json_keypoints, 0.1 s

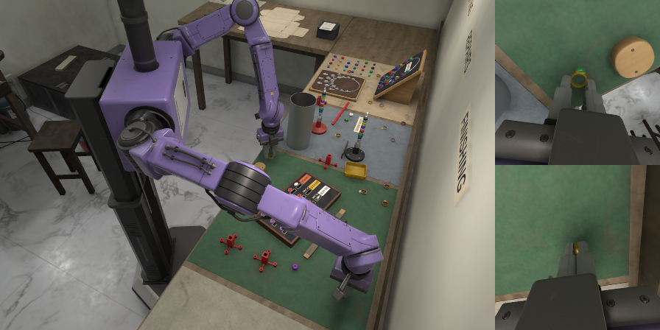R 572 -457 45, 0 0 -100, 86 -51 0, 5. L 419 123 32, 1 0 -100, -96 -27 -1, 20. Base. Camera 294 -843 930, 3 71 -70, 100 -5 -1
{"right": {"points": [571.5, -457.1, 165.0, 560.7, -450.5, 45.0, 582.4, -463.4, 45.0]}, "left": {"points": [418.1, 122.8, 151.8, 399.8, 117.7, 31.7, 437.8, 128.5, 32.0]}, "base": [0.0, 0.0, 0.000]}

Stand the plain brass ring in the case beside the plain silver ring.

{"right": {"points": [570.0, -434.1, 190.8, 561.1, -428.7, 70.8, 578.5, -439.2, 70.8]}, "left": {"points": [417.5, 122.5, 187.7, 408.1, 120.2, 67.7, 427.8, 125.8, 67.8]}, "base": [-0.3, 0.0, 0.000]}
